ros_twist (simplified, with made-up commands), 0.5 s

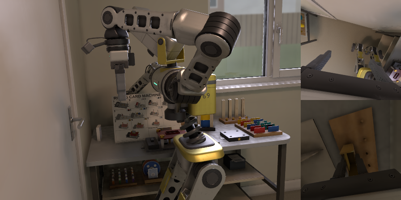R 178 -688 798, 0 0 -100, -4 -100 0, 27. L 269 301 1179, 0 0 -100, 0 -100 0, 110. Base. Camera 293 1032 1293, -15 -97 -19, -99 16 -6

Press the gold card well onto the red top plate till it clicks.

right_twist: {linear: {x: 0.001, y: 0.000, z: 0.177}, angular: {x: 0.00, y: 0.00, z: 0.00}}
right_gripper: {position: 0.000}
left_twist: {linear: {x: 0.000, y: 0.000, z: 0.000}, angular: {x: 0.00, y: 0.00, z: 0.00}}
left_gripper: {position: 0.110}
cmd_vel: {linear: {x: 0.000, y: 0.000}, angular: {z: 0.000}}
